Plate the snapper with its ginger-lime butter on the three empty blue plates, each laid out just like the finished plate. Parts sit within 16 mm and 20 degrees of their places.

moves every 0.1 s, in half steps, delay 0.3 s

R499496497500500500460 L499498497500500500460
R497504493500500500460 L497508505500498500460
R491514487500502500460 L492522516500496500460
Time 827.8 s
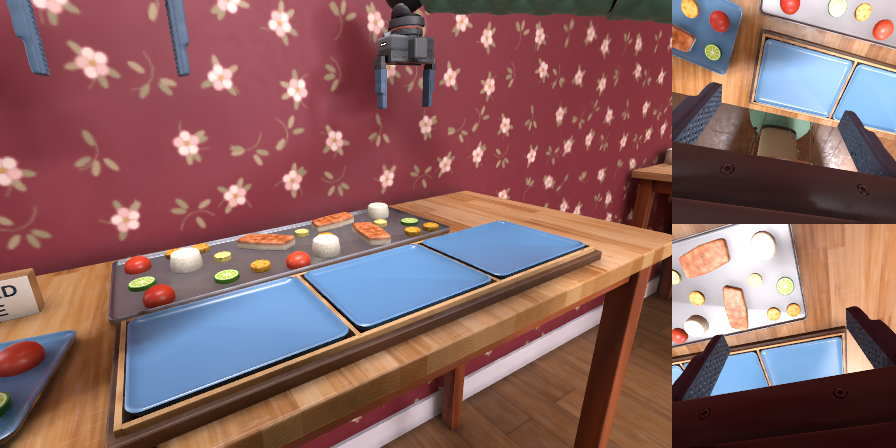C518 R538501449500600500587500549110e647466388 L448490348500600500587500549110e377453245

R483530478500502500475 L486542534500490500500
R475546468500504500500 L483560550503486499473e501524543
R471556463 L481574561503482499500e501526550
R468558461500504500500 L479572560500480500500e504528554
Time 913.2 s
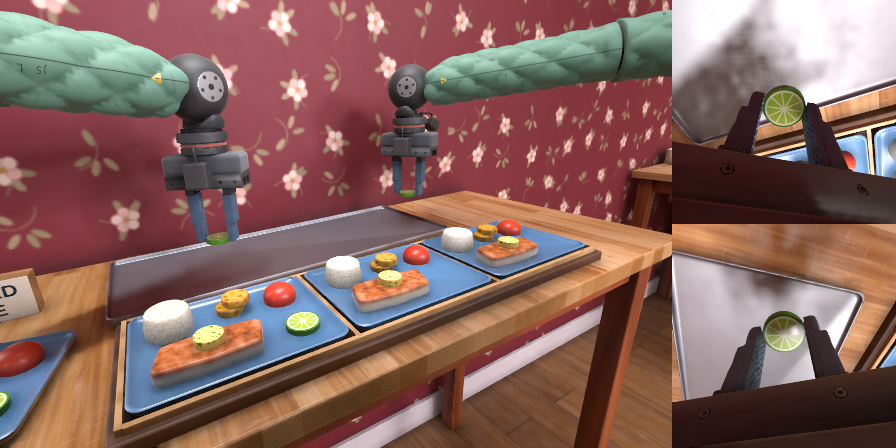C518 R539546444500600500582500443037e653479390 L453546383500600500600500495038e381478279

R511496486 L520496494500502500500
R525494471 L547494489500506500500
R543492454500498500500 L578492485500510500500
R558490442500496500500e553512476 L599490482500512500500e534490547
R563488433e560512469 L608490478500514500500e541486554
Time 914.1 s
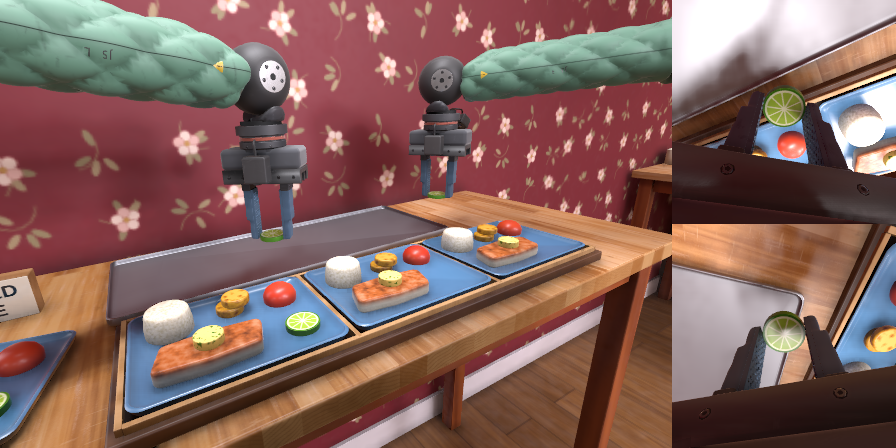C518 R553544430500600500583500445037e669482382 L478544378500600500599500484038e388474288

R563490433501496498500e559536459 L605492479500516500500e556498561
R563488433501496498500e557540458 L605490479500516500500e559496561
R564488432498496499500e556544455 L605490479500516500500e564494559
R563496433498496499500e555548454 L605492479501516498500e567498559
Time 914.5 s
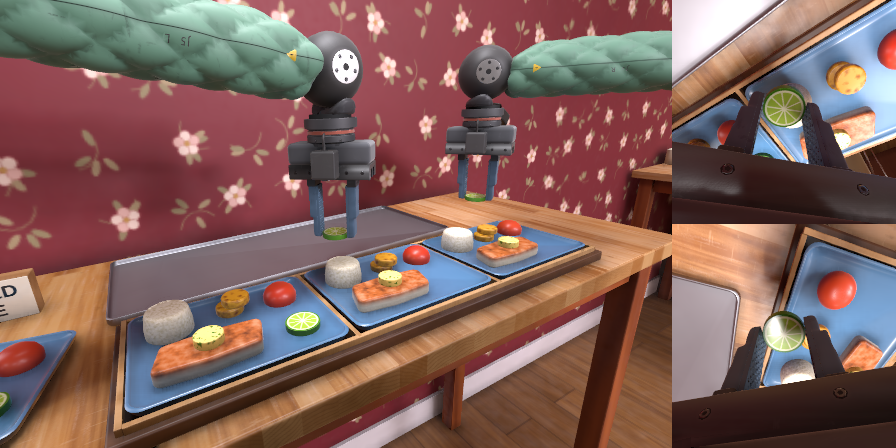C518 R567543415500600500585500447037e684489373 L502543374500600500596500472038e399470299

R560504434498496499500e553552453 L604498480499516497500e570502558
R547520447498496499500 L589516483498512499500
R533536462 L568536486500510500500
R516550479 L536552492501506498500
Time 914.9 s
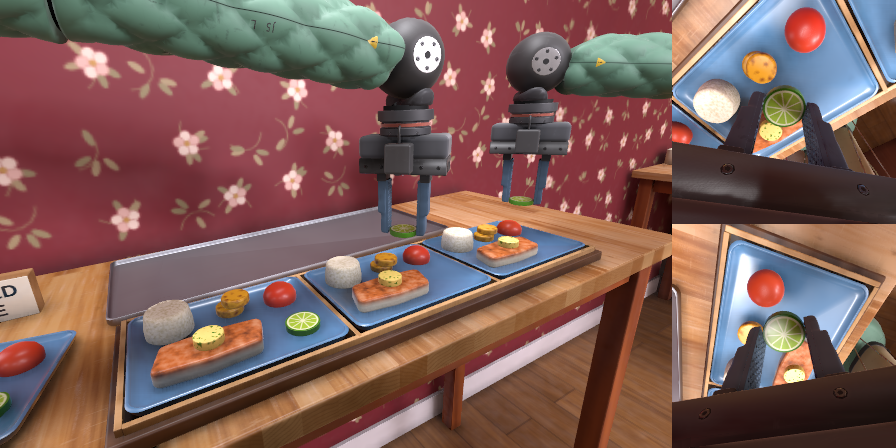C518 R581542401500600501587500450037e698499361 L525542369500600500592500460038e413468310

R504556490 L512562496
R499546497 L499552497
R499530497500500500509 L498532496500500500509e508522514
R499512497 L500512496e508510510
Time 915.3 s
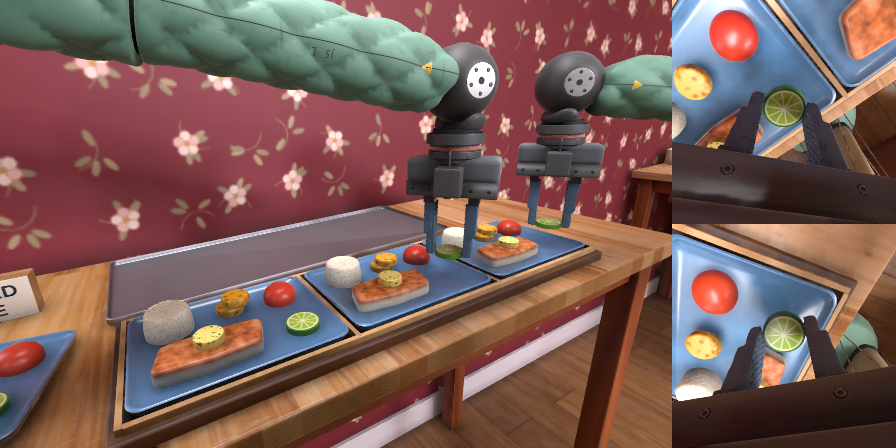C518 R588552394500600500587500452037e705509354 L538551367500600500589500455038e423471319

Le506506506
R499498497
hold
hold
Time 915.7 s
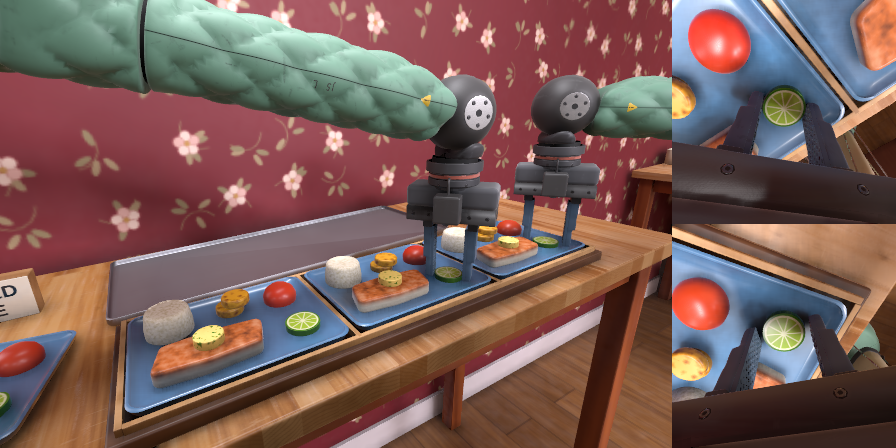C518 R588558394500600500587500451046e706510353 L538558367500600500589500454047e424475322

R499496497
hold
hold
R499474497 L499474497
R499448497502500501534 L499448497500500500534
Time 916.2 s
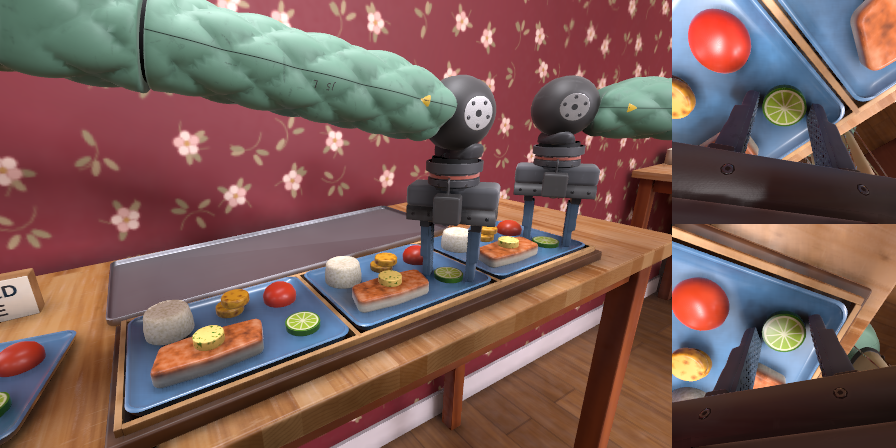C518 R588558394500600500587500451046e706511354 L538558367500600500589500455047e424475321

R499424497 L499426497
R499410497 L499414497e505466489
R499402497 L499408497e507460485
R499402502e485464512 L498408499e506466487
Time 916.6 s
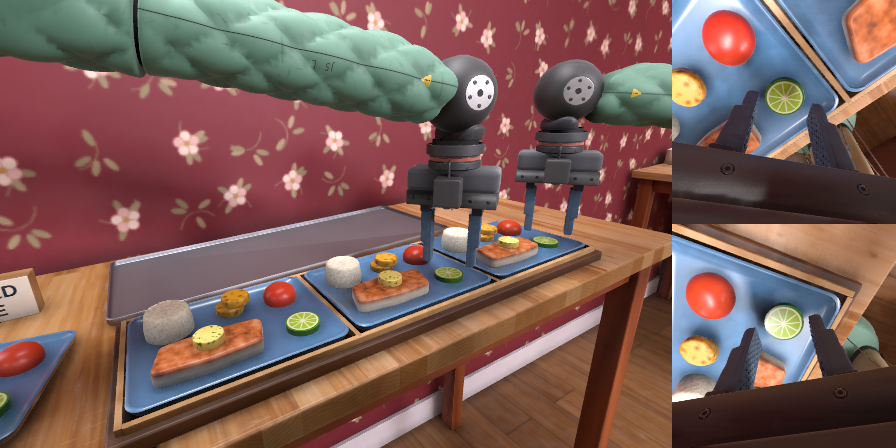C518 R588551394500600500587500451056e706510354 L538551367500600500589500455047e423472320

R499414513 L495414508e506474490
R499428528 L488426519e504480493
R498450544 L480446532e503494499
R499468554 L473466540e501504503
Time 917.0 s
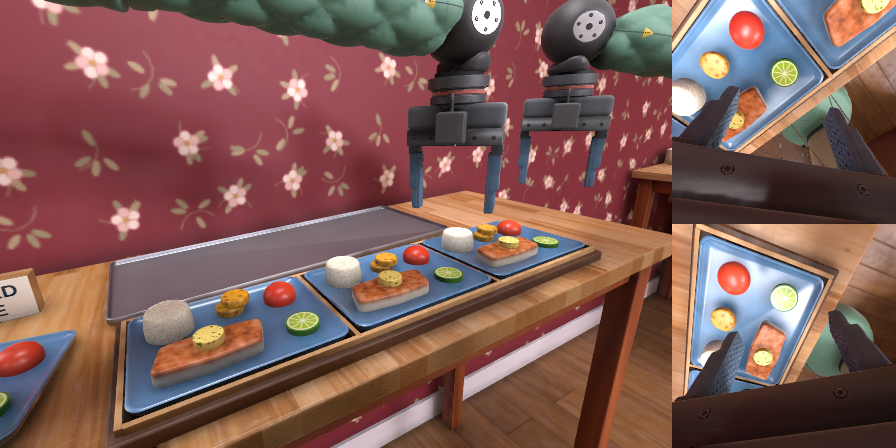C518 R588530395500600501587501451080e704504355 L538531367500600500589500455081e423463316

R501482548 L475482536e501510506
R500492533 L482492524
R500496512 L492496509
R500496500
